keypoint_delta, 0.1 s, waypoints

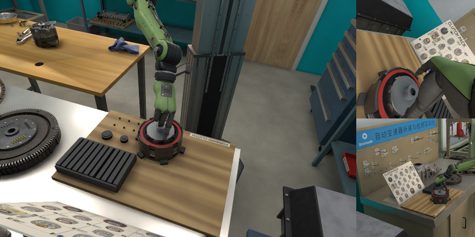R -19 498 530, -22 97 -7, 18 -3 -98, 70, tips 13 -13 123, 20 100 126, 6 45 64, -10 42 56. Base. Camera 617, 5 66 75, 100 -7 0

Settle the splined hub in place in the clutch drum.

R498487500504501496502501505t501501500i497504498m500498506r500500504 B500500500
